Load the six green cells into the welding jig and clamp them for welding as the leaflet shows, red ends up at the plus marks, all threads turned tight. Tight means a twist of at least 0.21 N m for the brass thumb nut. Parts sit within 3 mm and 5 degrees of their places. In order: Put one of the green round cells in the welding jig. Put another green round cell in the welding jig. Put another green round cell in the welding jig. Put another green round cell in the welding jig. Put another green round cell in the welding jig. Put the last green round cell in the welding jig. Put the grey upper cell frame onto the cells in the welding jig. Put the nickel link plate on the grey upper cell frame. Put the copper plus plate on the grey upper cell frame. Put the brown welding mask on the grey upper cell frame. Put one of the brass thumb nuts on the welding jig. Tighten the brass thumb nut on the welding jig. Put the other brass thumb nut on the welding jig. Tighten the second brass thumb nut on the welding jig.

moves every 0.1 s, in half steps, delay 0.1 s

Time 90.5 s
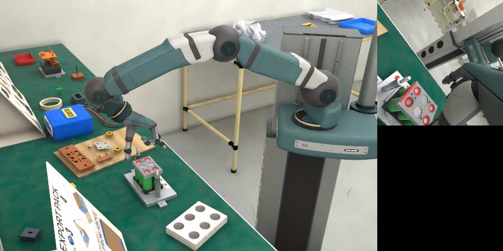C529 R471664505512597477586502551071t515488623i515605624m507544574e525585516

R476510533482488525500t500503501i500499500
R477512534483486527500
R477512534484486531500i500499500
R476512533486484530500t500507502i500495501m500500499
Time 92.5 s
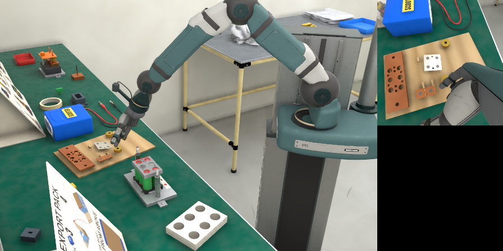C529 R441677540452568445493559580048t515505624i515591626m506544574e537566538

R476512533517484527500t500510495i500497502m500500499
R476512533518486527500t500502496i500497495m500500501
R476512533519486528500t500500502i500493499m500500499
R475512531521486527500t500493503i500502498m500500501
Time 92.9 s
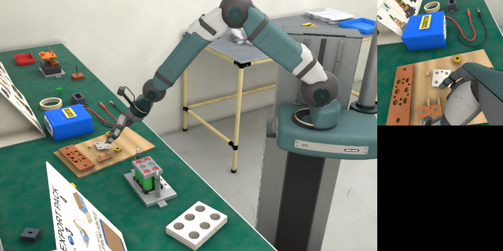C529 R435679547445565447472545585039t515511620i515588626m506544574e534569541

R475512531522488525500t500500497i500498492
R476512533522490525500t500502493i500497492
R478512532525490526500i500497492
R477512530525490526500t500503497i500499500
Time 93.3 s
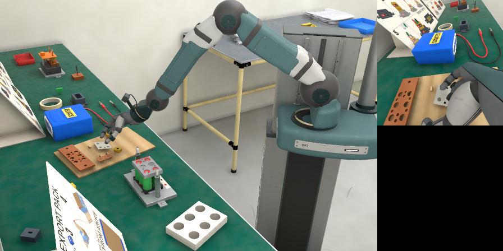C529 R430682554438562452457524587040t516509619i515583617m506544574e530575544

R480514526522492520500t500506499i500495500m500500498
R485520519516496514500t500502497i500499500m500500499
R492520511509498509500t500504499i500495498m500500499
R497512504t500508499i501492498m500500497
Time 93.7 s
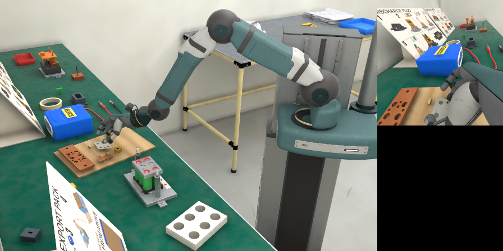C529 R425685559432560458449503586033t515514615i515580616m506544573e526583547

R501502502501500502500t500511499i501488497
Rt500496498i500504498m500500502
Rt500495500i499506500m500500503
R500508500t500492498i499509499
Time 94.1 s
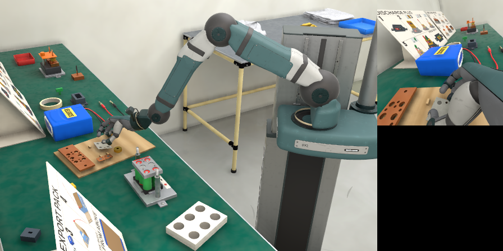C529 R425686560431559459449500586022t515521613i516572613m506544571e525585547

R503526501
R504534503
R502526504
R501516502t501504495i501496495
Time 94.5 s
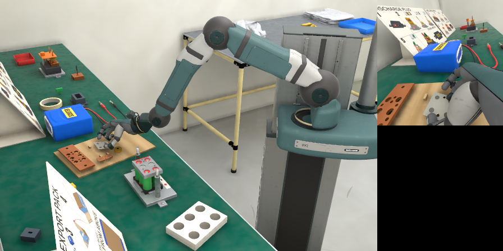C529 R425691560431559459449500586034t516513612i515581612m506544574e524588548

R500510500
R499508498i501496497
R497506499t499504498i500497499
R497504499t499502499
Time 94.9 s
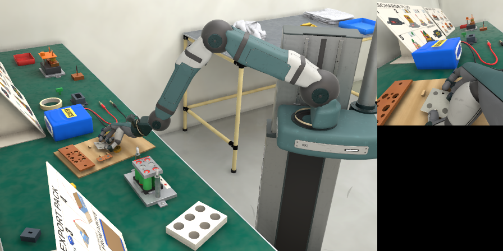C529 R425693560431559459449500586029t517516607i516577608m506544574e523590548

Rt499504499i500495499m500500498
Rt499505499i501494498m500500497
Rm500500497
Rm500500497
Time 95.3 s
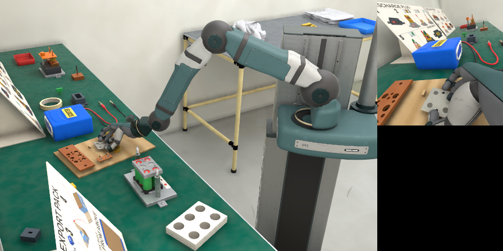C529 R425693560430559459449500586029t517517607i516577608m506544572e523590548

Rm500500497
hold
R499500498t499507499i500493499m500500497
R499492498m500500497
